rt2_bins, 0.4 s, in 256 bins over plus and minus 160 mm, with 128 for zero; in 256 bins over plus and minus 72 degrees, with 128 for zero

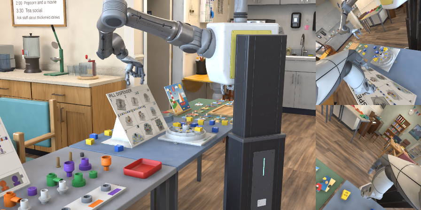R 486 -238 203, 0 0 -100, -72 -69 0, 35, tips 13 15 134, 16 86 135, 7 47 80, -11 43 71. L 374 409 318, 0 0 -100, -18 98 0, 36, tips 13 -14 134, 16 -86 136, 7 -47 80, -11 -43 72. Base. Camera -1527 1078 600, 90 -38 -20, -39 -92 0

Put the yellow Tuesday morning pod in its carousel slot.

0 128 128 128 128 128 128 168 128 128 128 128 128 128 128 128 128 128 128 128 145 218 127 127 128 147 166 128 128 128 128 128 128 128 128 128 128 128 128 128 128 128
